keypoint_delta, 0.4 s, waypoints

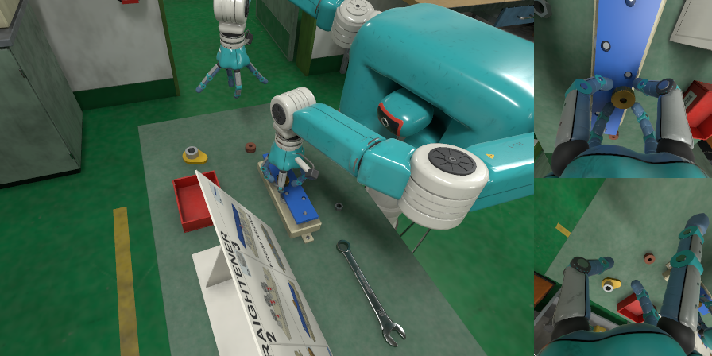R -68 481 755, -1 100 1, 34 1 -94, 38, tips 0 -26 123, 92 0 112, 0 26 123, -96 0 109. L 68 567 496, 0 100 1, -20 1 -98, 41, tips 0 27 123, 27 0 123, 0 -27 123, -27 0 123. Base. Camera 640, 4 75 66, 100 -5 0

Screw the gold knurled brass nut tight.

R500500500502500496499500504t500500500i504500496m500500500r501500500 L500501500522499511479499489t500494500i495500500m500507500r506500500 B500500500
